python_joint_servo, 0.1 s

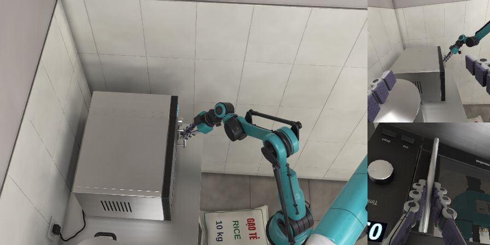R joints 56 31 136 38 73 -69, 480 -584 182, 65 8 -76, -12 99 0, 11. L joints 21 25 103 86 108 96, 576 126 537, 6 -100 -7, -99 -7 12, 116. Torso joints 263. Camera 411 405 1968, 4 -51 -86, -100 -7 0
right.servo_j([0.985, 0.545, 2.374, 0.659, 1.274, -1.210])
right.gripper.move(0.011)
left.servo_j([0.367, 0.431, 1.799, 1.498, 1.879, 1.669])
left.gripper.move(0.116)
torso.move(0.263)

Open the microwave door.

right.servo_j([0.996, 0.533, 2.386, 0.660, 1.279, -1.216])
right.gripper.move(0.000)
left.servo_j([0.367, 0.430, 1.799, 1.498, 1.880, 1.668])
